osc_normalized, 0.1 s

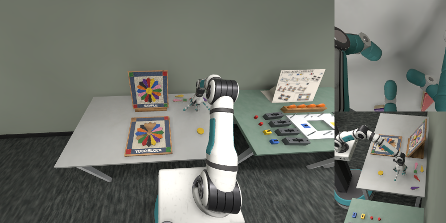R 699 -113 55, 0 0 -100, 100 -3 0, 46, tips 0 -31 133, 108 -35 133, 18 25 133, -18 25 133, -113 -37 129. Base. Camera 21 182 798, 66 -4 -75, -5 -100 0

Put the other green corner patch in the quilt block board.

[0.021, -0.052, -0.021, 0.008, -0.007, 0.002, 0.42, 0.000, 0.000, 0.000, 0.000, 0.000, 0.000, 0.000, 0.000, 0.000, 0.000, 0.000, 0.000, 0.000, 0.000, 0.000, 0.000, 0.000, 0.000]
